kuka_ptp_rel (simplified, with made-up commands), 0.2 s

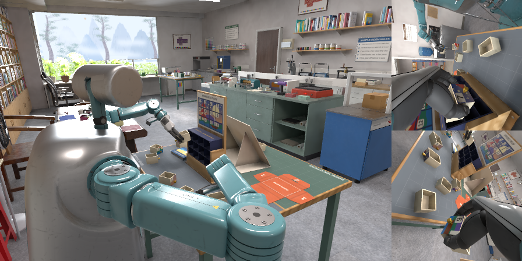R joints 96 62 -93 135 54 -58 21, 450 -179 131, 28 -19 -94, 57 82 0, 48, tips 15 15 124, 21 78 125, 4 78 125. L joints 58 82 -43 91 127 -67 -111, 502 419 189, 61 -7 -79, 13 99 1, 48, tips 15 -15 124, 21 -78 125, 4 -78 126. Torso joints 284. Base. Camera 9 -743 628, 44 85 -30, 88 -47 -3

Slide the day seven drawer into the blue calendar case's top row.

R: PTP_REL {A1 -0.02, A2 -0.09, A3 -0.03, A4 -0.19, A5 0.06, A6 0.07, A7 -0.09}
R: GRIP(33.5)
L: PTP_REL {A1 0.76, A2 -1.62, A3 0.14, A4 -1.51, A5 -1.22, A6 -0.95, A7 0.32}
L: GRIP(33.1)
